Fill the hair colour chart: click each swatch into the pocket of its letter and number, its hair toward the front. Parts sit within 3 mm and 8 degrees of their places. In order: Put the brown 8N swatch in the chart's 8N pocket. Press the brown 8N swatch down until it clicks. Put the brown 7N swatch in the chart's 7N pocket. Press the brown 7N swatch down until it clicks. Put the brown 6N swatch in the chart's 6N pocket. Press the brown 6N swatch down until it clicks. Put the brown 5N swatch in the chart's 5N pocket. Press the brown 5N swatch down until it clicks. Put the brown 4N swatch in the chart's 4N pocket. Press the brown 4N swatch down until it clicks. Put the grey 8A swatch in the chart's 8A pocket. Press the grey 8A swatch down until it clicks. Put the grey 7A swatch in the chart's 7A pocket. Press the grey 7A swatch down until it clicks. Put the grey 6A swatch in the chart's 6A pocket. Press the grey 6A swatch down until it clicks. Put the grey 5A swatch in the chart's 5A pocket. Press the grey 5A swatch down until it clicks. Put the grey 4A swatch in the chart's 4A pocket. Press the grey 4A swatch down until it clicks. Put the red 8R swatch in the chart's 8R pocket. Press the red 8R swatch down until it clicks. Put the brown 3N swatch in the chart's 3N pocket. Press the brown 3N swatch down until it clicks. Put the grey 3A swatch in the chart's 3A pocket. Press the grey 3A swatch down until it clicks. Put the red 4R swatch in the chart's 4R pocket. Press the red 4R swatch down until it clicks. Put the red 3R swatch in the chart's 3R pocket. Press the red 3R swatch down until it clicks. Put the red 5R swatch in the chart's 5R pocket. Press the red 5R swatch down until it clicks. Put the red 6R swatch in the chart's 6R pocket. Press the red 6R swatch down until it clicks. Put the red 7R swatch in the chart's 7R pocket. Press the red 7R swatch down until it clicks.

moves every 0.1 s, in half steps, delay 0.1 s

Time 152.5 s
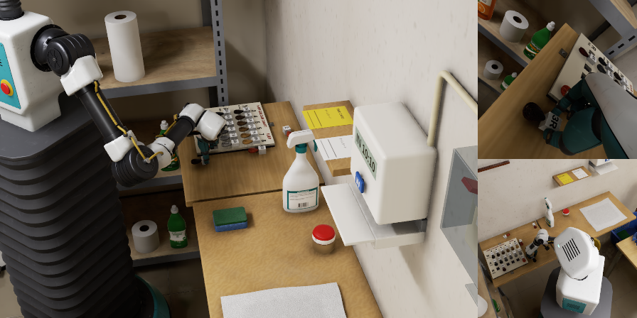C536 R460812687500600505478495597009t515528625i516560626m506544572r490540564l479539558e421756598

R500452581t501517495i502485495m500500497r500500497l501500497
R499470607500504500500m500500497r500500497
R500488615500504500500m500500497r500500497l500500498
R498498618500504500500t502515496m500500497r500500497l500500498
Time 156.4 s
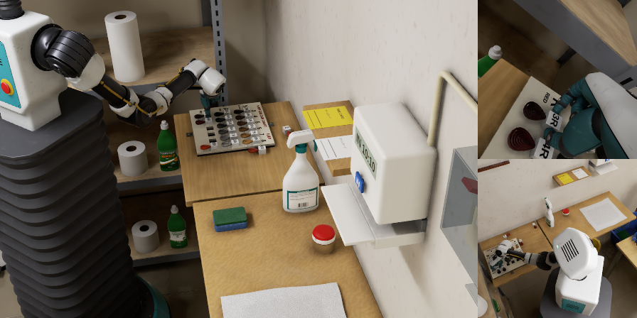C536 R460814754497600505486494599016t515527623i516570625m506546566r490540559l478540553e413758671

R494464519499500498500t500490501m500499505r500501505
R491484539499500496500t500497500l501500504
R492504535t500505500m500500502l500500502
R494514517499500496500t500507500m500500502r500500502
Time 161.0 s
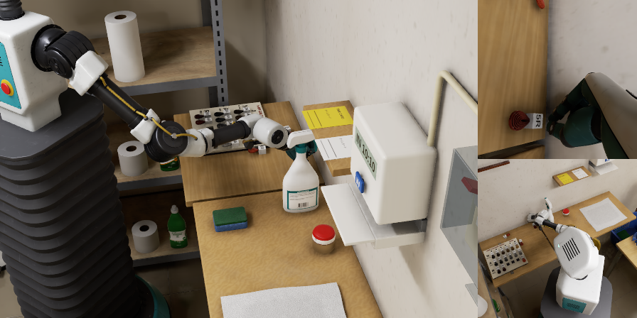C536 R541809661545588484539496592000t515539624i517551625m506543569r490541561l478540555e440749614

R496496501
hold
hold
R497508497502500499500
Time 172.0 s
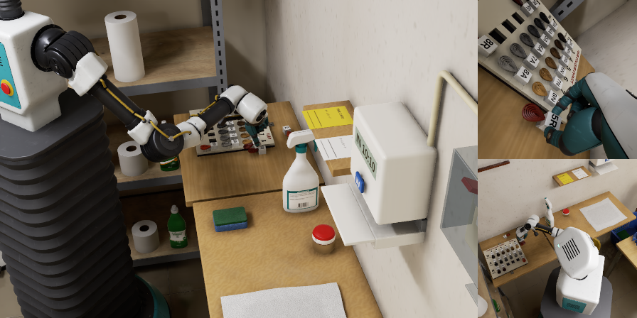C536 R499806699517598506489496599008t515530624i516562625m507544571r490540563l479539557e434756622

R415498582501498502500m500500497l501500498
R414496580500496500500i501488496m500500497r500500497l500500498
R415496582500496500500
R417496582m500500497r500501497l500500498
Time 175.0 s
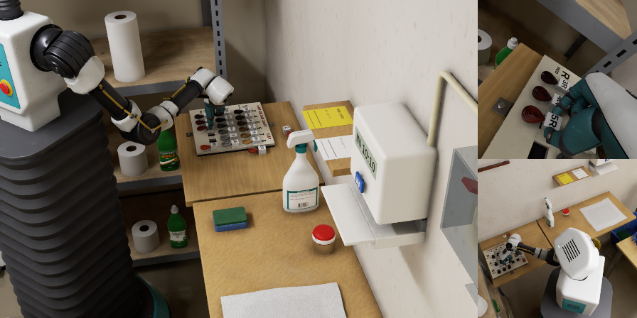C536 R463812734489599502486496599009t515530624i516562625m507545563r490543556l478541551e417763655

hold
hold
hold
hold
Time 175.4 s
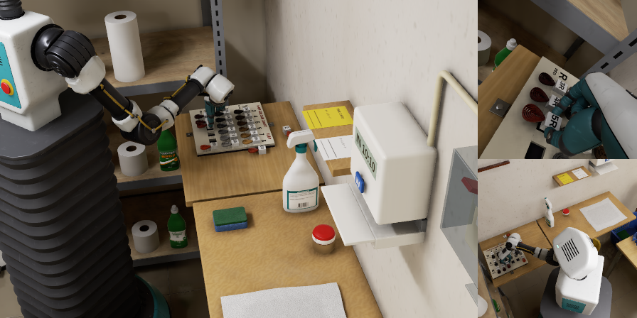C536 R463811734489599502486496599009t515530624i516562625m507545563r490543556l478541551e417763655

hold
R497496499
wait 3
R498502501500500506500
R500508500500502511500
R500514500
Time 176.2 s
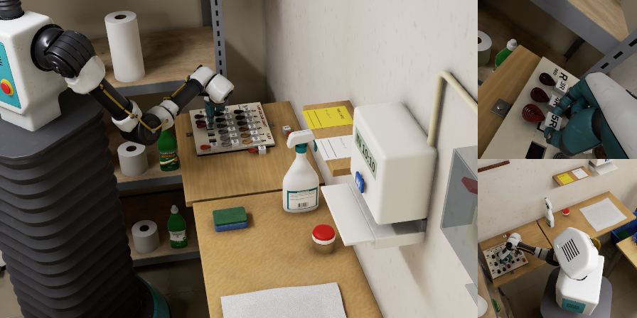C536 R463812734487599502487496599009t515530624i516562625m507545563r490543556l478541551e418762655

R500514500501500504500
R497508499
R497500499500500500500
hold
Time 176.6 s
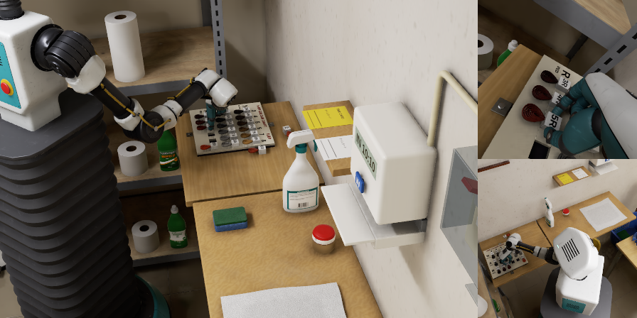C536 R463814734484599503487495599009t516530624i516562625m507545563r490543556l478541551e419762656

hold
Rt500510498i501492498
R497498499t500503499i500497499
Rt500499500i500501500
Rt500497500i500503500
Rt500496500i500503500
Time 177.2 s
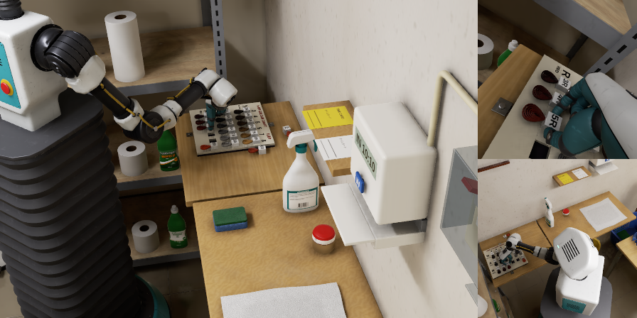C536 R463814734484599502487496599011t515528624i515564625m507545563r490543556l478541551e419762656

R497494499t500497500
R497476499501500497500i500502500m500499503r500499502l500499501
R497458497500500494500t500499500i500503500m500499506r500496503l501497503
R496466478498498488500m500498507r500499505l501498505
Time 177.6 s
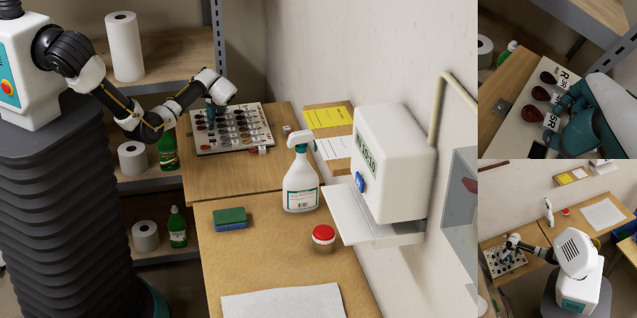C536 R463810734486599502487496599015t515525624i515567625m507544566r490542557l478540552e418762655

R497486463496498482500m499499507r500499504
R498506465497498480500i500501501m499500502r500501505
R496514484498500482500m500500502r500499505l500500502
R495530493498500488500t500499500m500500502
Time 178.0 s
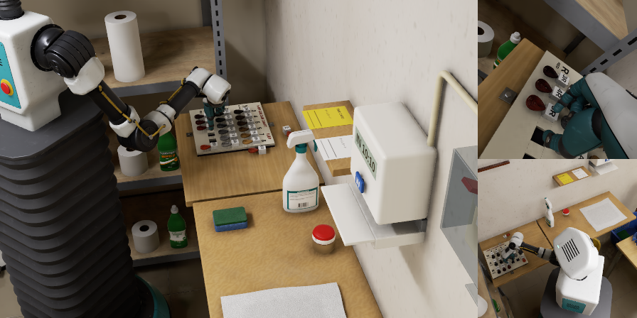C536 R464810728498600500486499599016t515525624i515570626m506543571r490541563l479539556e414766649

R495542493m500500502r500500502l500500502
R496542489i499502500m500501502r500500501
Rl501500502
Ri499504501
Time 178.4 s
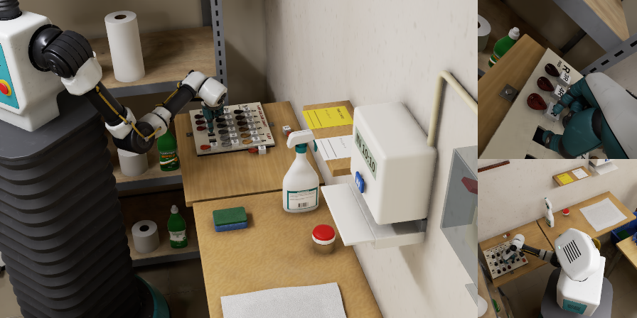C536 R463812728501600504486497599016t515524624i515567624m506544574r490540566l478539559e413766649

hold
Ri499504502
R498522490t500504501i500500502
R500498494
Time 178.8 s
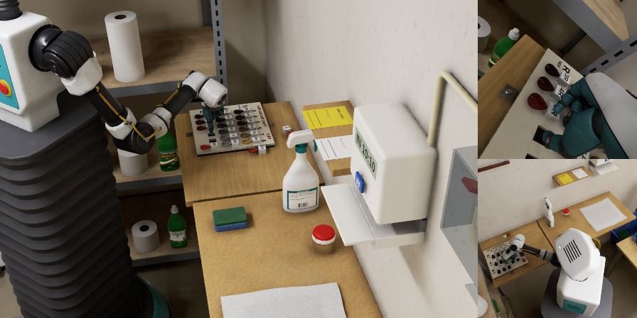C536 R463812728500600504486497599016t515525624i515568624m506544574r490540566l479539559e413766648

R509482495492500501500t500504500i500499501
R523478487t500506500i500495500
R545478473500502500500i500494500
R568486454t500504500i500495500
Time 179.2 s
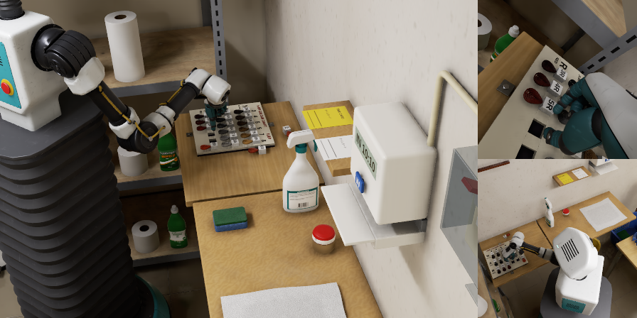C536 R468809725500600501486499599009t515531625i515565626m506544574r490540566l479539559e417765646

R586492443502504499500t500505500i501494500
R594496438502504499500t500505500i501494500
R594498438503504501500t500505500i501494500
R596496437504504500500t499505500i500494500
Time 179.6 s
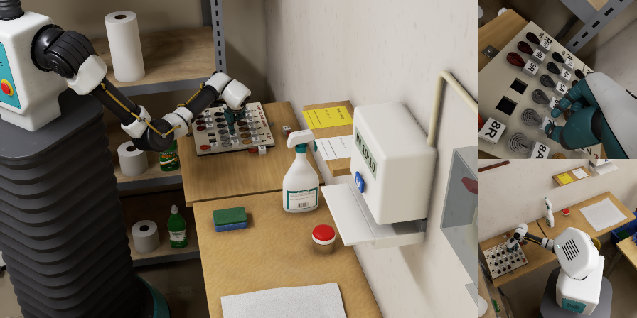C536 R487808713499600502488498599000t515537625i516558626m506544574r490540566l479539559e431758639

R593496440t499505500i500494500
R587496442502504499500t500505500i501494500
R568496454502504499500t501505499i501495499
R540500470t501510497i502490497m500500498r500500498l500500498
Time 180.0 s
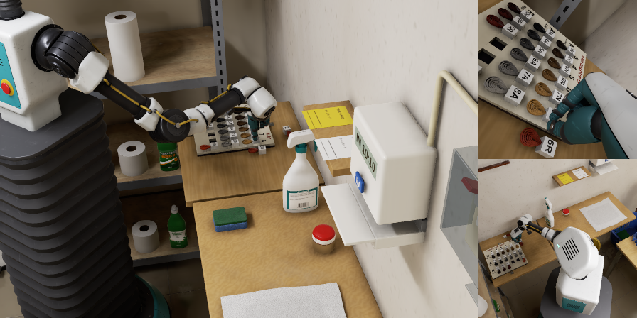C536 R505808702499600504491496600000t515541625i517552626m506544574r490540566l479539559e442749637

R515502488t501509497i501492497m500500497r500500497l500500497
Rt500505499i500496499m500500497r500500497
R497496499i500497499m500500498r500501498l500501498
Rt500502499i500501500m500499500r500501500l500500501
Rt501504498i501499499m500500502r500500502
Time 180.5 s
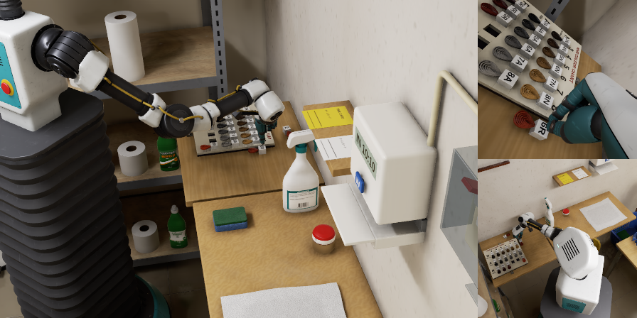C536 R507809700499600504491496600000t514540625i517551625m506544571r490541563l479540556e443748638

Rm500500502
Rt500503499i500501500m500500502l500500502
Rt500503499r500500501
Rm500500501
R494506502r500500501
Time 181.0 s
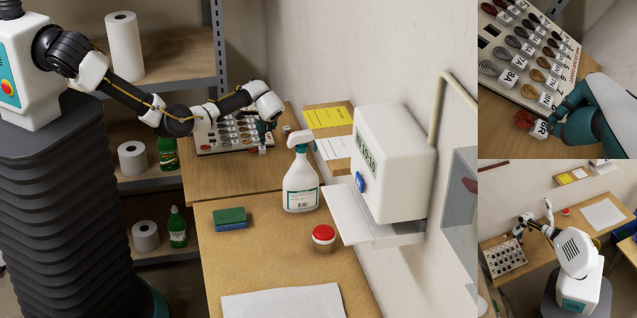C536 R507809700499600504491496600000t514539625i517550625m506543573r490540565l478539559e443748638

R492516503
R492518503
R496512500
R498504494
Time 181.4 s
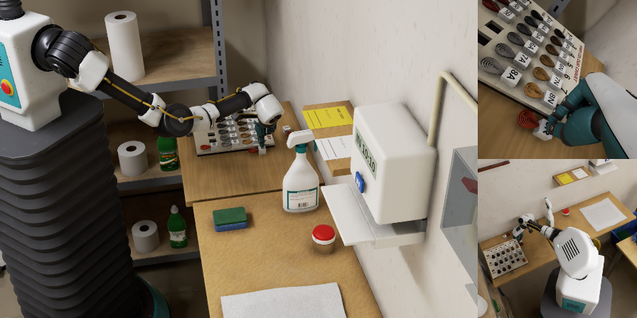C536 R507813701499600504491496600000t514539625i517550625m506544574r490540566l478539559e443748640

R499500485
R499500479t500504499i500501500
R499498479500502500500t500505499i500499500
R499488485t501507498i501497499r500500499
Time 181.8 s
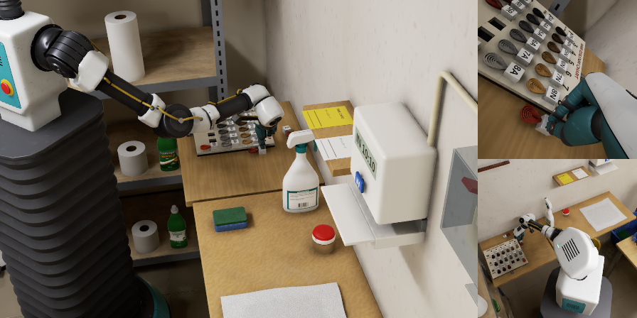C536 R507813698499600504492496600000t514539625i517550625m506544574r490540566l478539559e443749637

R498474494t501509497i501495498m500500499l501500499
R498472501t502517494i503485494m500500497r500500497l501500497
Ri502485494r500500497
R496494500m500500497r500500497l501500497
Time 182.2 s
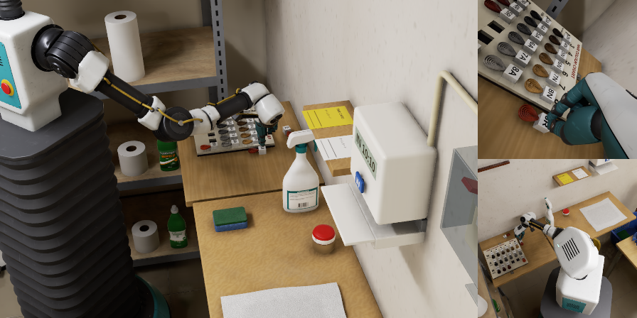C536 R507810697499600504492496600000t514545623i524548625m506544571r490540563l479539557e443749634

Rt503513496m500500497r500500497l501500498
Ri498488495m500500497r500500497l500501498
R496496501t505505499i498494498m500500497r500500497l500500498
R496494508499500498500t504499500i498499500m500500497r500500497l500500498
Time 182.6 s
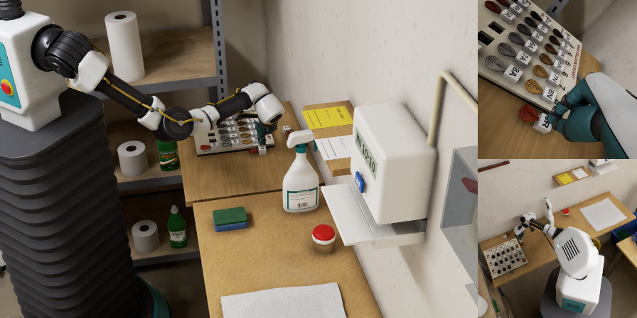C536 R507810697499600504492496600000t509546623i519549625m506544568r490540560l479540554e443749634

R494490513t505496501i499503501m500500499r499501500l500501500
R494490513m500500503r499501503l500500503
R495492508t505502499i501498499m500500504r500501504
Ri501497499r500500502
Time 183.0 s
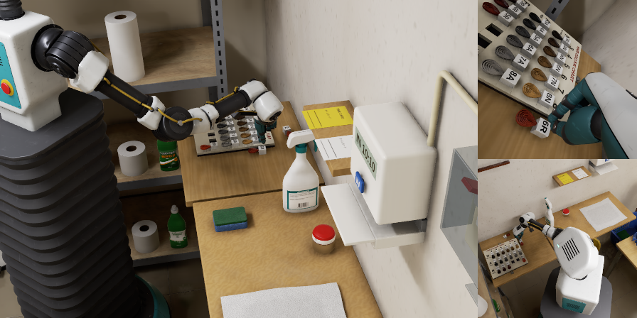C536 R507809699500600504492496600000t510543624i518551626m506544569r490541561l479540556e443749636

Rm499500500l501500500
Rm500500499r500500499l500500499
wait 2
R496506495499498498500m500500499
R497520491
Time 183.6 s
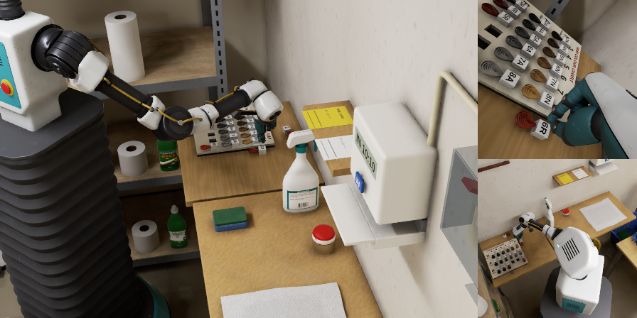C536 R507809699500600504492496600000t510543623i519550625m506544569r490541561l478540555e443749636

R497524491t503502499i500498499l501501499
R498514494
R502504495
R507498491i501499500
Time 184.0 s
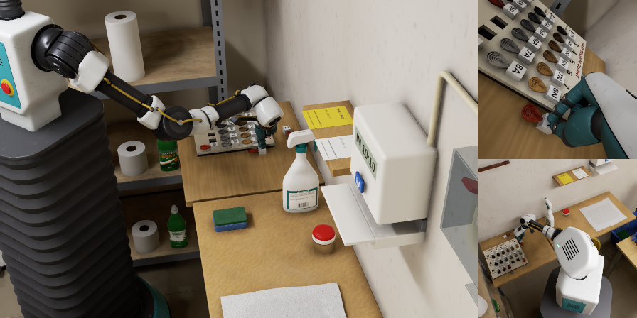C536 R507813698501600504491496600000t510543623i519550625m506544568r490541561l479540555e442749637

R510496488t503502499r500500499
R510496486
R505486492
R501472497
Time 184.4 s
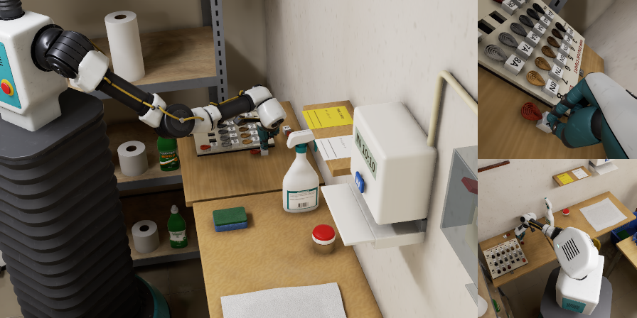C536 R510813696501600504491496600000t511543622i520550625m506544568r490541560l479541554e444747637

R498472501
hold
hold
hold
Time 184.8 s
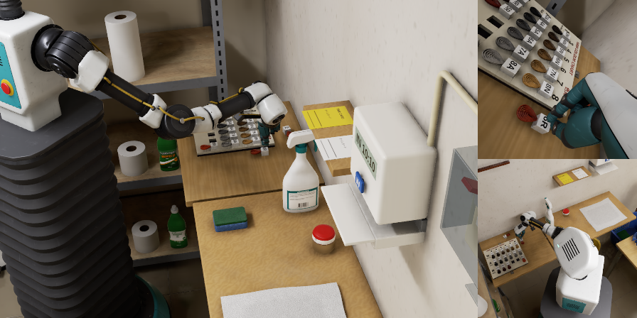C536 R510810696501600504491496600000t511543622i520550625m506544568r490541560l479541554e444747635

R496498500
R496502501500502500500t502497501i499503501m500500501r500500501l500500501
R494502502t502486502i498514502m500500504r500500502l501499502
R496500501t502477501i497523501m500500506r500500504l500498503
R496498500t501479501i498521500l500498503
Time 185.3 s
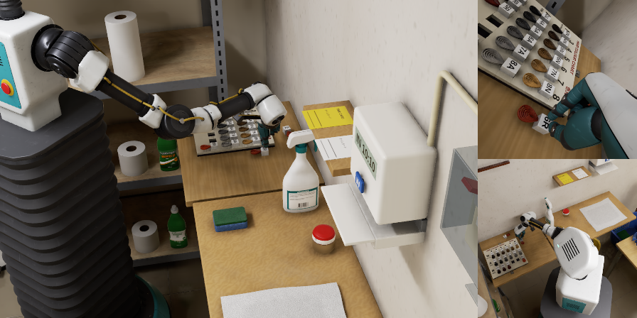C536 R509811696501600504492496600006t513531624i518561628m506543572r490541563l479539556e444748636

Rt501488500i498513498
Rt501496500r500500502l500500502
Ri499501499
Rt501500500
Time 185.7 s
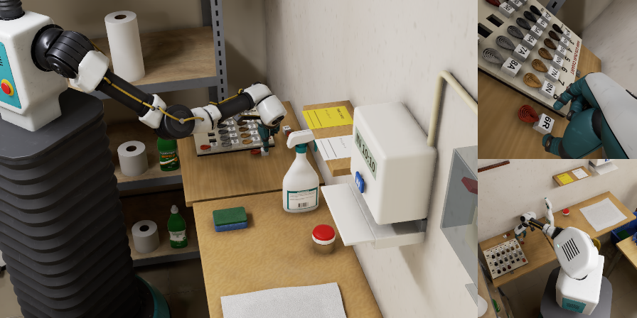C536 R509811696501600504492496600024t514520624i516574626m506544574r490541566l479539559e444748636

R496504500t501505501i499494500
R494516500t501504501i500495500
R494522500i500494500
R496518500t501504500i500493500
R497508499t500505500
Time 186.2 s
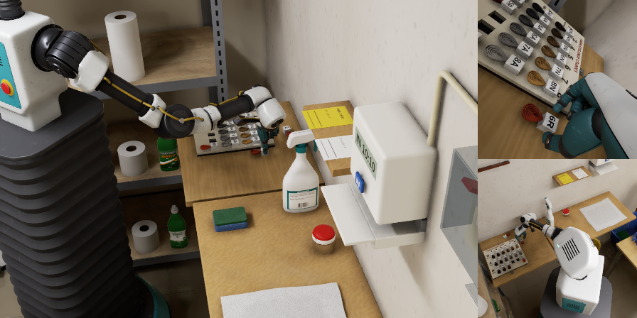C536 R509815696500600504492496600018t515523625i516568626m506544574r490541566l479539559e444748638

Rt500505500i500494500
Rt500505500i500493500
Rt500505500i500493500
R496486500t500504499i500495498
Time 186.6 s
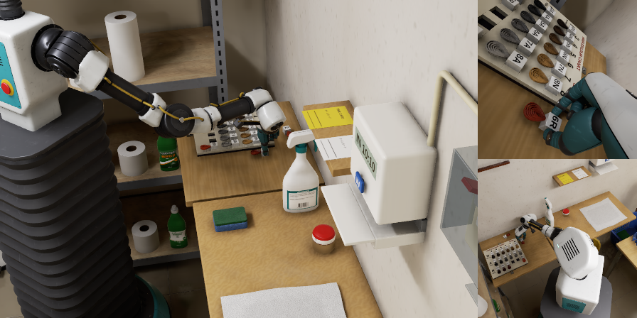C536 R509816696501600504492496600010t515528625i515562627m506544574r490541566l479539559e444748638

R496472500t501510497i502490496m500500498r500500498l500501498
R488458507t502515495i503486494m500500497r500500497l501500497
R468452518t502516495l501501497
R442460534501498502500t502516495i502485495m500500497r500500497l501501497
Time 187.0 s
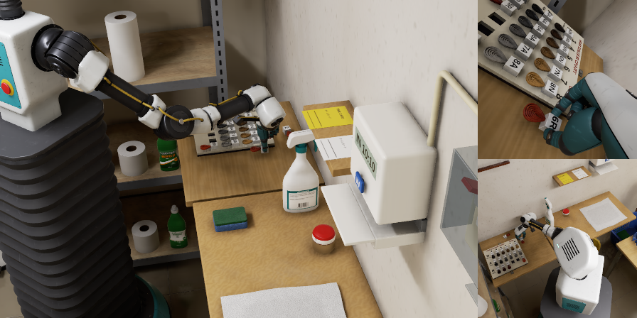C536 R508810697501600504492496600009t515529624i516560626m506544572r491541563l479539557e442749634

R419476547501496502500m500500497r499500497
R404488559501496502500m500500497l500500498
R401494560500496500500t501515496m500500497r500500497l500500498
R401496562500496500500
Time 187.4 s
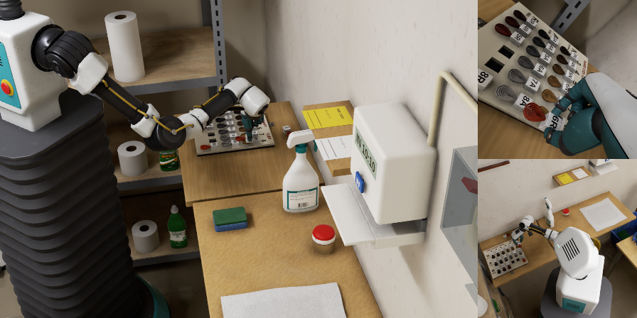C536 R492806707500600504490496599008t515529624i516561626m506544569r490541560l479540554e433757632

R403498561501496502500m500500497r500501497l500501498
R401502562501496502500
R404506559501496502500t502515496m500500497l500501498
R424514547500496500500m500500497r500501498
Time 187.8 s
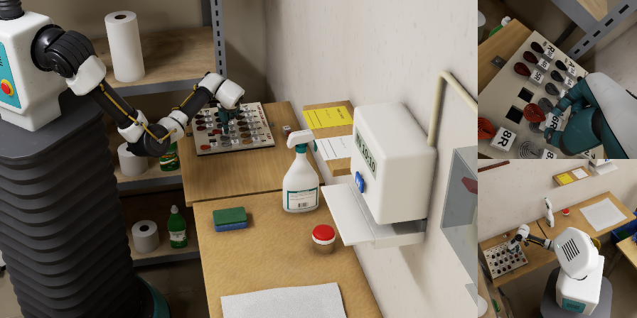C536 R472807719499600504487496599008t515529624i516561626m507544566r490541557l478541552e419765640

R456522525
R484522508
hold
hold
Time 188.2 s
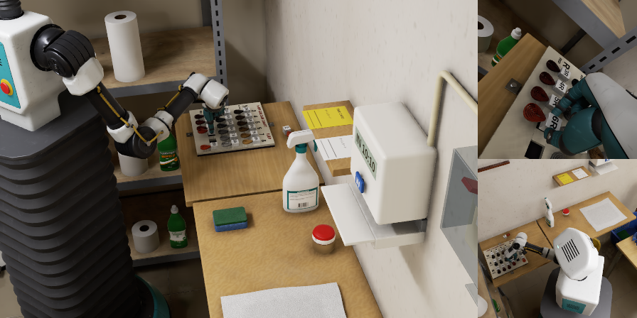C536 R464811724499600504486496599008t515529624i516561626m507544563r490542556l478541551e414767643

hold
hold
hold
hold
R497500503498498501500
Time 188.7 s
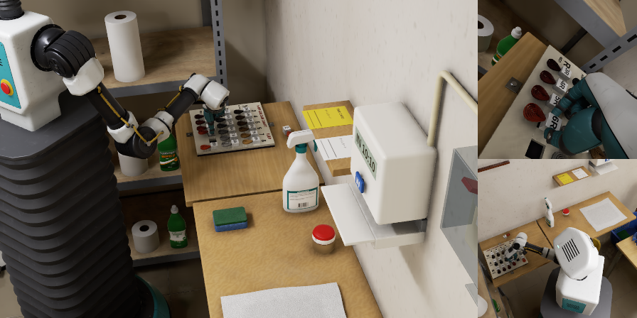C536 R464811724499600504486496599008t515529624i516561626m507544563r490542556l478541551e414767643

R495504504497496503500
R495510504
R494512502
R496508501
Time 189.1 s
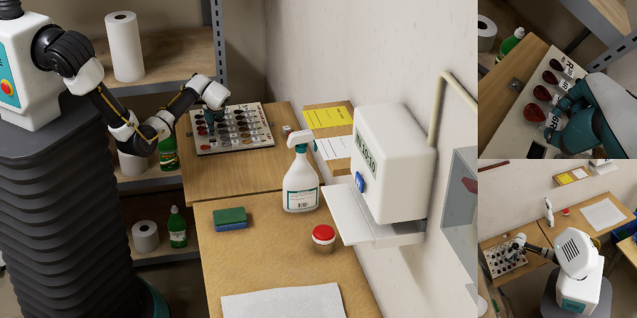C536 R464813724498600503484497599008t515529624i516561626m507544563r490542556l478541551e415766645

hold
hold
R499498496t501512497i502489496m500501500r500501500
R500498494t500504499i500496499
Rt500499500i500501500m500499500r500499500
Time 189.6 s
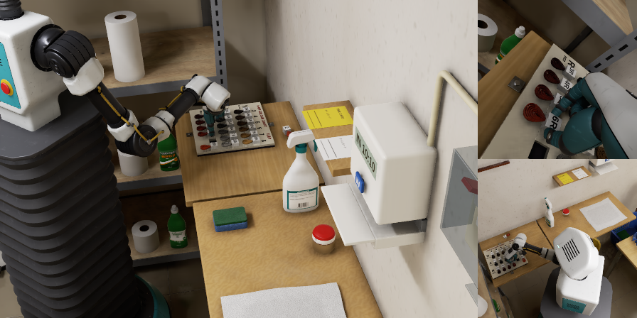C536 R464814724498600503484497599009t515529624i516561626m507545563r490543556l478541551e415766644

Rt500496500i500502500m500499500r500499500
Rt500494500i500504500
R497496499t500494500i500507499m500501504r500500503l500500503
R497478499499500498500t500498500i499507499m500500504r500499503l500499503
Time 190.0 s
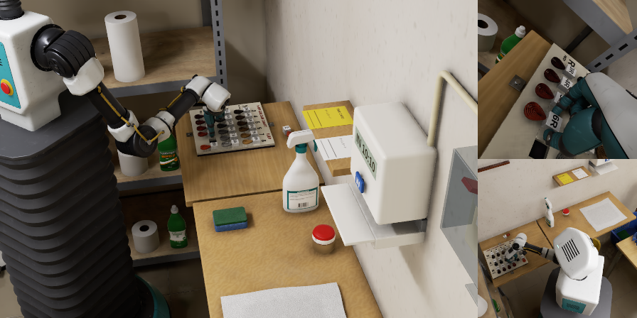C536 R464814724498600503484497599015t515525624i515565626m507544563r490542556l478541551e415767644

R499460496i499504499m500498507r500499507l501498506
R501468480497502499500i500501500m500499507r500500504l500499504
R503488467497502499500i500499500m500500506r500500503l500500503
R502504470497502497500r500500502l500500502
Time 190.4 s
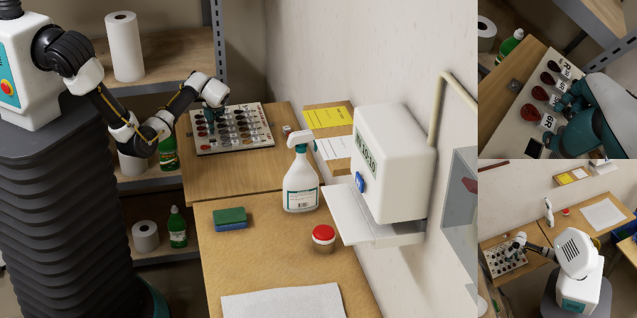C536 R464809721499600501485498599018t515524624i515571625m507543571r490541562l478540557e416767640

R501512485
R497530492497500499500m499500501r499500502
R495540493r500500502l500500501
R497538491
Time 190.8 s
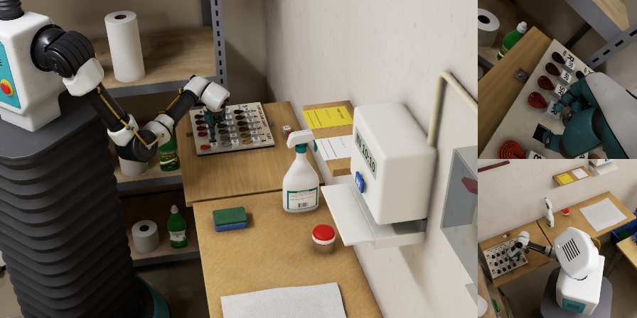C536 R465811718500600502485498599017t515524624i515568624m506543573r490541565l478539558e415767639

Ri500502502
Ri500502502
hold
Ri499503502
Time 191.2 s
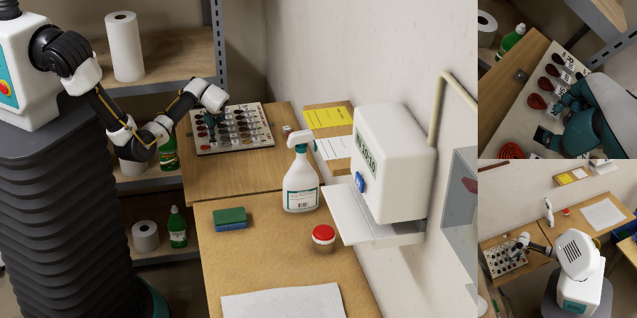C536 R465812719500600504485496599017t515524624i515568624m506543574r491541566l478539559e416767638

R497520492t500497500i499507502
R497498497i499508503
R506480498
R520472497i500506501
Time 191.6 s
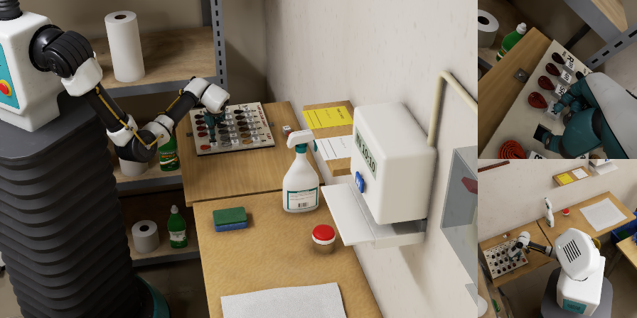C536 R465811717500600501485499599022t515521624i515573626m506543574r491541566l478539559e416767638

R546468487i500500499
R573472473i500497499
R596474465i500497499
R601474463
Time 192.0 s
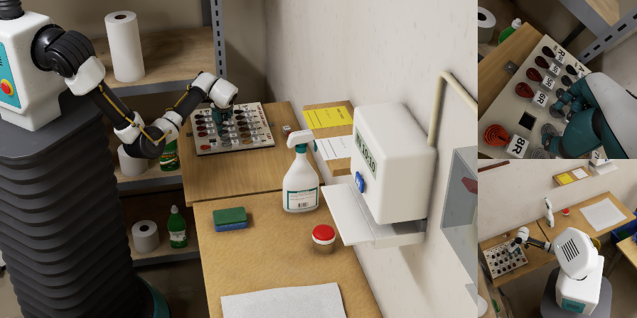C536 R476806714500600500485500599023t515521624i515574626m506543574r491541566l478539559e427761636

R586478468
R558482479i500499500
R528490490
hold
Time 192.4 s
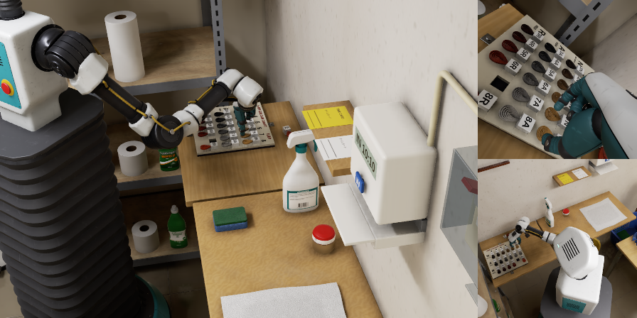C536 R492803709499600500485500599022t515521624i515573626m506543574r491541566l478539559e436755637

R497496499
hold
hold
B501501501
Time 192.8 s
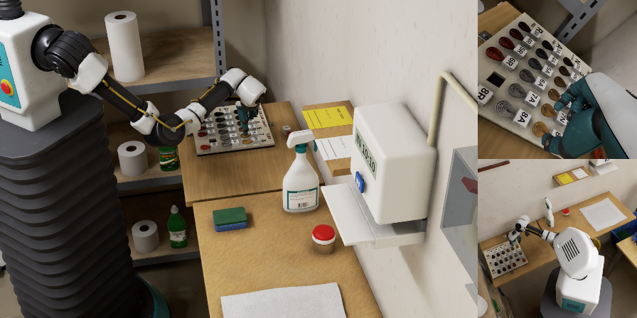C536 R493802708500600500485500599022t515521624i515573626m506543574r491541566l478539559e436755637

B507504509
B517511521
B525516532
B526517534
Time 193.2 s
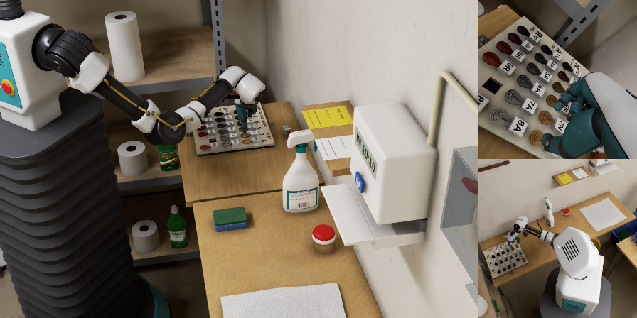C536 R491802718500600501481499598022t515521624i515573626m506543574r491541566l478539559e437755649

B521513527
B510507513
hold
hold
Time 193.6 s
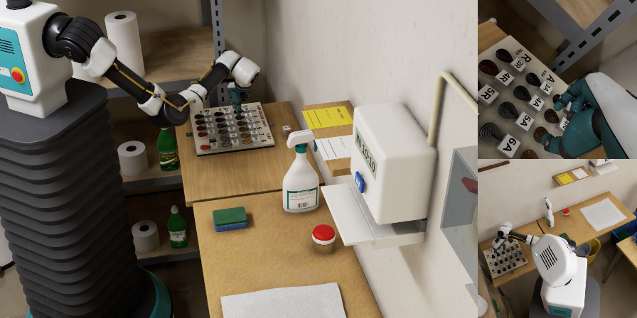C536 R487803740500600499475501597022t515521624i515573626m506543574r491541566l478539559e438755659

hold
hold
hold
hold
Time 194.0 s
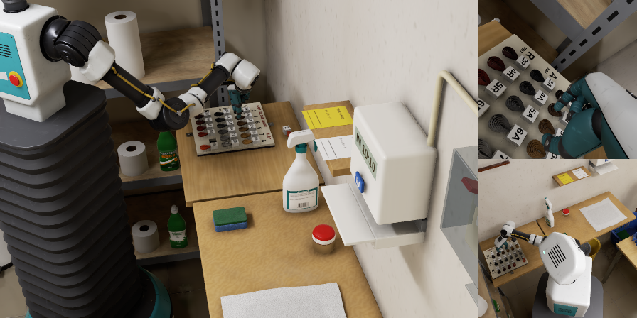C536 R487802736500600500475500597022t515521624i515573626m506543574r491541566l478539559e438755660

hold
hold
hold
hold
